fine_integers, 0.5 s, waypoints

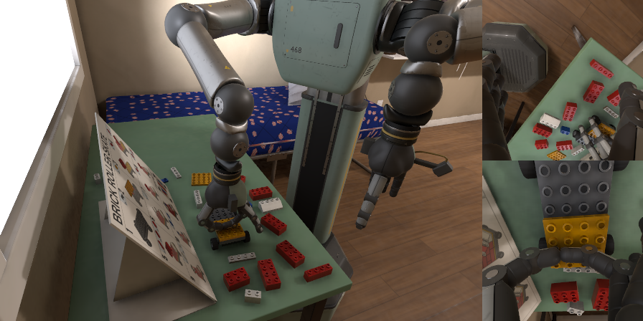R 540 27 41, 3 -2 -100, -85 53 -4, 0, tips 0 -11 127, 23 86 141, 0 4 128, -23 86 141. L 378 298 170, 0 0 -100, 100 -1 0, 126, tips 0 76 145, 23 -74 147, 0 -74 147, -23 -74 147. Base. Camera 927 355 530, -70 -51 -50, -62 79 5
54001,2749,4083,-15158,27352,-537,0,0,-1067,12686,2303,8604,14086,0,413,12809,-2303,8591,14082,37758,29820,17029,22276,22145,-97,12610,0,7575,14486,2303,-7409,14653,0,-7409,14653,-2303,-7409,14653,0,0,0

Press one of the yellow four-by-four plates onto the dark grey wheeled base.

53819,2695,2248,-15186,27381,-521,0,0,-19,12202,2303,8030,14410,0,-1071,11912,-2303,8107,14302,37809,29827,17057,22281,22150,-109,12610,0,7575,14485,2303,-7410,14652,0,-7410,14652,-2303,-7410,14652,-2,10,1
